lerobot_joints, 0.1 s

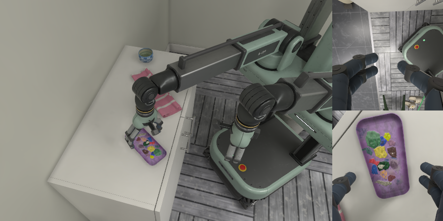R joints -5 98 256 0 -93 3, 740 -104 66, 10 1 -100, 99 5 10, 102, tips 0 -60 146, 12 59 146, -12 59 147. L joints -4 112 120 0 -112 43, 549 138 170, 0 0 -100, -77 -64 0, 30, tips 0 24 146, 12 -23 147, -12 -23 146. Torso joints 501. Camera 900 336 835, -30 -52 -80, -86 51 -1
{"right_j1.pos": -5.3, "right_j2.pos": 98.4, "right_j3.pos": 256.1, "right_j4.pos": 0.2, "right_j5.pos": -92.8, "right_j6.pos": 2.6, "right_grip.pos": 81, "right_thumb_x.pos": 0.0, "right_thumb_y.pos": -60.1, "right_thumb_z.pos": 145.7, "right_index_x.pos": 11.5, "right_index_y.pos": 58.9, "right_index_z.pos": 146.4, "right_middle_x.pos": -11.5, "right_middle_y.pos": 58.9, "right_middle_z.pos": 146.6, "left_j1.pos": -3.6, "left_j2.pos": 112.2, "left_j3.pos": 119.8, "left_j4.pos": 0.2, "left_j5.pos": -112.2, "left_j6.pos": 43.4, "left_grip.pos": 24, "left_thumb_x.pos": 0.0, "left_thumb_y.pos": 24.4, "left_thumb_z.pos": 145.6, "left_index_x.pos": 11.5, "left_index_y.pos": -22.8, "left_index_z.pos": 146.5, "left_middle_x.pos": -11.5, "left_middle_y.pos": -23.0, "left_middle_z.pos": 146.5, "t1.pos": 501.0}

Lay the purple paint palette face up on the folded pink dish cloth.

{"right_j1.pos": -5.5, "right_j2.pos": 98.3, "right_j3.pos": 273.5, "right_j4.pos": -0.2, "right_j5.pos": -97.6, "right_j6.pos": -4.3, "right_grip.pos": 81, "right_thumb_x.pos": 0.0, "right_thumb_y.pos": -60.6, "right_thumb_z.pos": 145.1, "right_index_x.pos": 11.5, "right_index_y.pos": 59.2, "right_index_z.pos": 146.4, "right_middle_x.pos": -11.5, "right_middle_y.pos": 59.2, "right_middle_z.pos": 146.6, "left_j1.pos": -3.6, "left_j2.pos": 112.2, "left_j3.pos": 119.8, "left_j4.pos": 0.2, "left_j5.pos": -112.2, "left_j6.pos": 43.4, "left_grip.pos": 24, "left_thumb_x.pos": 0.0, "left_thumb_y.pos": 24.8, "left_thumb_z.pos": 145.1, "left_index_x.pos": 11.5, "left_index_y.pos": -23.0, "left_index_z.pos": 146.2, "left_middle_x.pos": -11.5, "left_middle_y.pos": -23.1, "left_middle_z.pos": 146.4, "t1.pos": 501.0}
